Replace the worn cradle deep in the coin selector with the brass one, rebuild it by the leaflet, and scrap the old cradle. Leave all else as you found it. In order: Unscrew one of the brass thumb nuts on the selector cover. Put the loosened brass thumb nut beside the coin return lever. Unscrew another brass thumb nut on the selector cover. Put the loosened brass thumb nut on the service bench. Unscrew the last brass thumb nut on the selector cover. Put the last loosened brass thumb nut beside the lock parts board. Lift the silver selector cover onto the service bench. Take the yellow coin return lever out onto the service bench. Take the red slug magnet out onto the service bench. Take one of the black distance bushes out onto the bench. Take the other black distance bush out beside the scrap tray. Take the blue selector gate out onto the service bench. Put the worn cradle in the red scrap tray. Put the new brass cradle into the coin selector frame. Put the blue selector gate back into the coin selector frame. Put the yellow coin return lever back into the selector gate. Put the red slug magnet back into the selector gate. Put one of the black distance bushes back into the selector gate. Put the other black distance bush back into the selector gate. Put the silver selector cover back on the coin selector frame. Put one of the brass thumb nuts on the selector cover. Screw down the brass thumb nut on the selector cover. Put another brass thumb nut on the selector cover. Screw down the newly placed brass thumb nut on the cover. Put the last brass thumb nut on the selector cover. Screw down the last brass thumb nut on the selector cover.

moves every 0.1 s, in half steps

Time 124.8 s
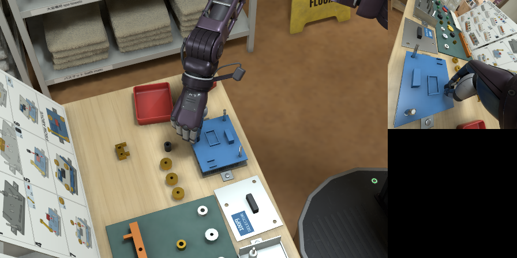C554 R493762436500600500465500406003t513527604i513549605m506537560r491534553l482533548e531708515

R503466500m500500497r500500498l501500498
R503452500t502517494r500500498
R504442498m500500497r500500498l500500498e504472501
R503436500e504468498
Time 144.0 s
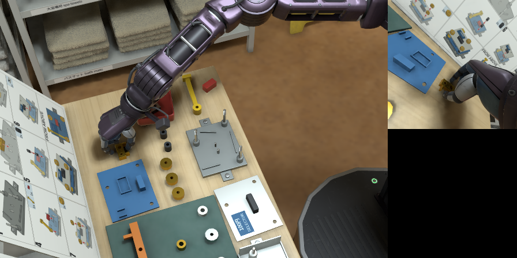C554 R451769433500600500405500468014t513520604i513558605m505536562r492534555l482533550e524709483

R503502500
hold
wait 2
Rt500505500i500495500
hold
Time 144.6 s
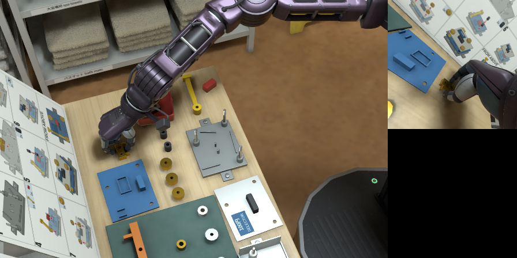C554 R451769433500600500405500468011t513523604i513556605m505536562r492534555l482533550e524710483

Ri500495500
Rt500504500i501495500
Rt500504500i501495500
Rt499502500
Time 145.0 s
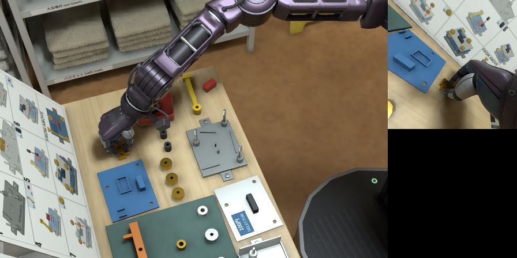C554 R451769433500600500405500468006t513526605i513552606m505537562r492534555l482533550e524710483

Rt500504498i500495498
Rt500509497i501490496m500500498r500500498l500500498
Rt501514496i502487495m500500497
Ri502488496r500500498l501500498
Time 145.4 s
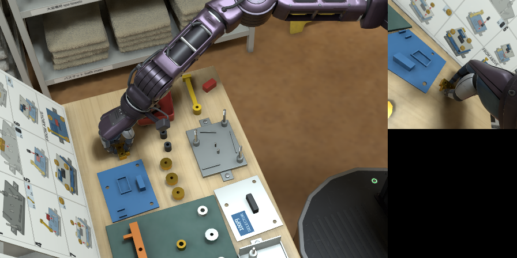C554 R451769433500600500405500468004t513526604i513550605m505537560r492534553l482533548e524710483

R504492498m500500497r500500498l501501498
R504480498500496500500t502513496r500500498
R508476500500484500500m500500497r500500498l500500498
R517484502500466500500
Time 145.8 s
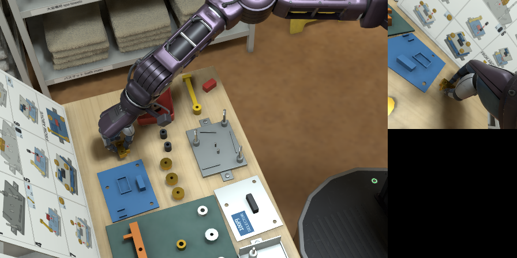C554 R452766433500600501408500461004t513527604i513551605m505537557r492534551l482534546e524709484

R524492506500450500500m500500497r500500498l500500498
R529498507500440500500e502514540
R530498506500438500500
R529498504500438500500i502487495m500500498r500501498l500501498
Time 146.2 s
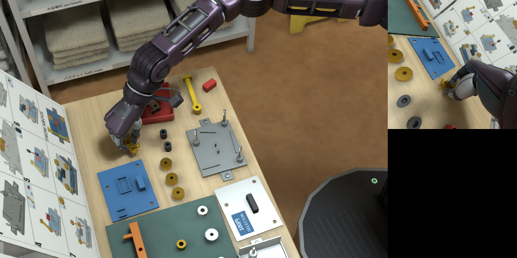C554 R457765434500600501430500429004t513527604i513551605m505537555r492534549l482534544e524711491

R529498504499438499500
R527498506499440499500
R523502505500450500500
R517508502500466500500m500501499r499501499
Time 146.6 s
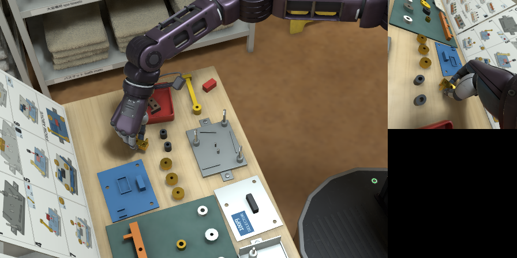C554 R462766435500600500461500408004t513527604i513550605m505537553r492535548l482535543e524716493

R511514499500480500500
R506514500
R504512501
hold
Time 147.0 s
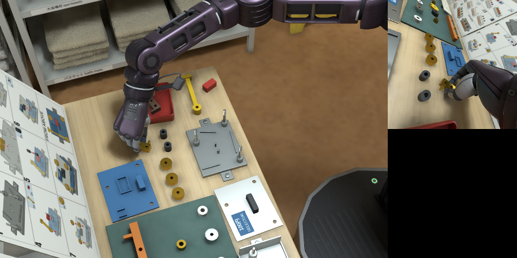C554 R462769435500600500466500406004t513527604i513550605m505538553r491536547l482535543e524719492

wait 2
Rt500506498i501494498
Rt499500500i500499500
Rt500498500i500502500
Rt500496500i500504500
Rt500490500i500511500m500500502r500500501l500500501
Rt500484500i500517500m500497504r500497503l500498504
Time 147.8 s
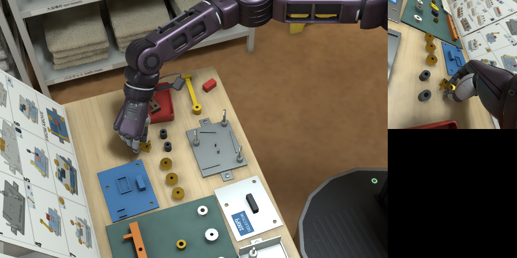C554 R463769436500600500466500406013t513522605i513556605m505538553r491536547l482535543e524719492

Rt500488500i500513500m500498506r500498505l500499503
Rm500499506r500499503l501498503
Rm500501505r500500502l501499504
Rr500500502
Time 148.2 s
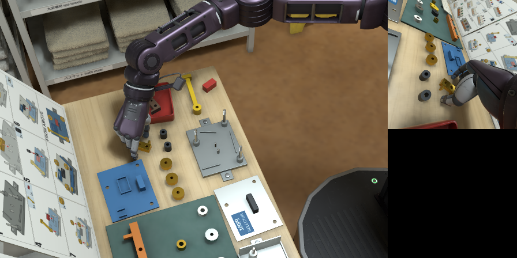C554 R463769435500600500466500406030t513510605i513569605m505536560r491534552l482533547e524719492

Rm500501502
Rr500500502
R501486499r500500502l500500501
R501466499
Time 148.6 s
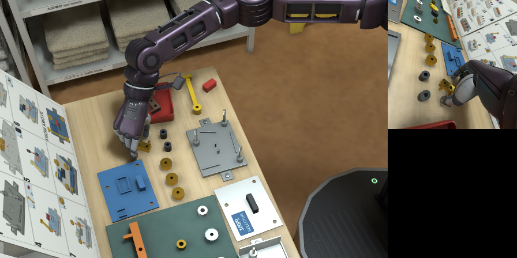C554 R462767435500600500466500406031t513510605i513569605m505537562r491533555l482532550e524719492

R503460497501514501500
R504472498501534501500
R503488500500552500500e507458531
R504496498497560500500e505454524
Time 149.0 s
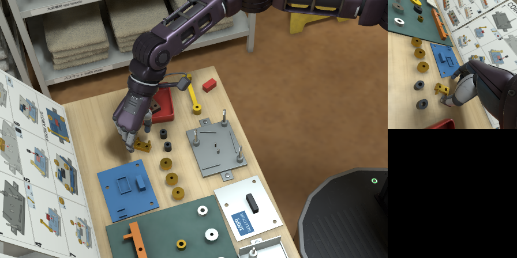C554 R462763435500600501444500417031t513510605i513569605m505537562r491533555l482532550e525713496

R504498498499564501500
R506496497500566500500
R504498498500566500500
R503498497500568500500
